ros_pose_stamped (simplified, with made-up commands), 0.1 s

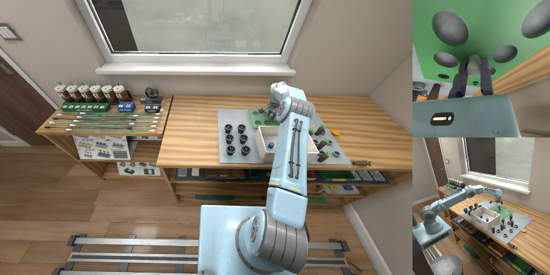R 751 -210 44, 9 -9 -99, 75 66 1, 23. Base. Camera 16 187 698, 63 2 -78, 3 -100 0
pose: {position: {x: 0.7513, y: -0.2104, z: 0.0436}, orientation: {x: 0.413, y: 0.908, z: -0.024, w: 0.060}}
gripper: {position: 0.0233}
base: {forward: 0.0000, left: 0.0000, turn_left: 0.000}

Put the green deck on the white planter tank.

pose: {position: {x: 0.7513, y: -0.2102, z: 0.0438}, orientation: {x: 0.413, y: 0.908, z: -0.025, w: 0.060}}
gripper: {position: 0.0146}
base: {forward: 0.0000, left: -0.0001, turn_left: 0.000}
